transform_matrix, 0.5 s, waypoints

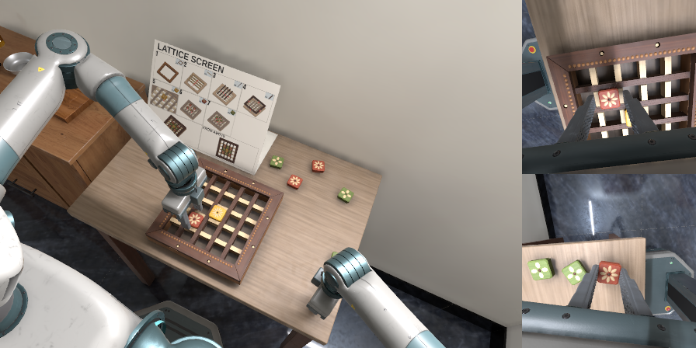R 362 -401 38, 0 0 -100, -97 23 0, 39. L 421 4 60, 0 -1 -100, 100 -1 0, 53. Base. Camera 98 -303 940, 51 18 -84, 41 -91 5
right matrix: -0.233 -0.973 -0.001 0.362 -0.973 0.233 0.004 -0.401 -0.004 0.002 -1.000 0.038; gripper: 0.039
left matrix: 0.011 1.000 0.000 0.421 1.000 -0.011 -0.007 0.004 -0.007 0.000 -1.000 0.060; gripper: 0.053
base: 0.000 0.000 0.000

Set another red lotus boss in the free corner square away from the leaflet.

right matrix: -0.146 -0.989 -0.004 0.420 -0.989 0.146 0.000 -0.292 0.000 0.004 -1.000 0.083; gripper: 0.000
left matrix: 0.010 1.000 0.002 0.421 1.000 -0.010 0.001 0.121 0.001 0.002 -1.000 0.119; gripper: 0.123
